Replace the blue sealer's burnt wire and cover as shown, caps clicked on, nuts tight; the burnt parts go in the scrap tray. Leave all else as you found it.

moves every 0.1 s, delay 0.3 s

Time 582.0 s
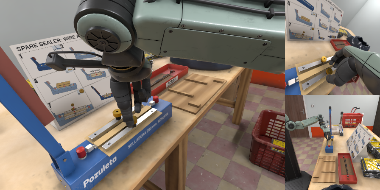C528 R488558339500600500511500599039t519527649i531585650m508585649r487549579e575509301

R515484497500486499500t500489500i500511500m500511500
R516486496500484500500t500489500i500510500m500511500
R517487496500483500500t500488500i500510500m500511500
R517487496500483500500i500508500
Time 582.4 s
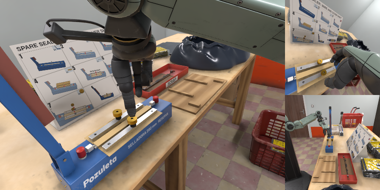C528 R491548338500600500501500600066t519514649i531599650m508599649r487549579e578511301

R517487496500484500500
R517487495500484500500
R517487496500483499500
R517488496499483499500
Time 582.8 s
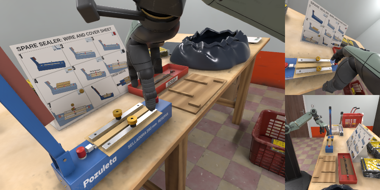C528 R498541336500600501476499597093t519500649i531612650m508612650r487549579e590515301

R517487496499483500500
R517487496500484500500
R517487495500484500500
R516488496500484500500
